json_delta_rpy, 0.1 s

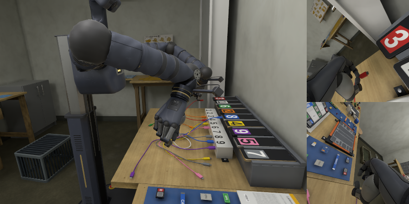R 385 -413 148, -18 6 -98, -36 -93 0, 6, tips 17 32 106, 18 62 108, 6 44 74, -10 40 66, -21 39 59. L 531 281 80, -19 -2 -98, 11 -99 0, 0, tips 16 -38 107, 19 -50 108, 7 -45 64, -10 -43 57, -21 -41 52. Base. Camera 412 -941 432, -13 95 -28, 99 12 -5

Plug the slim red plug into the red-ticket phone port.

{"left": {"position": {"x": 8.7, "y": 11.0, "z": 0.2}, "rotation": {"roll": -0.2, "pitch": 0.0, "yaw": -2.5}, "thumb": {"thumb_x": 0.0, "thumb_y": -1.0, "thumb_z": 0.0}}}
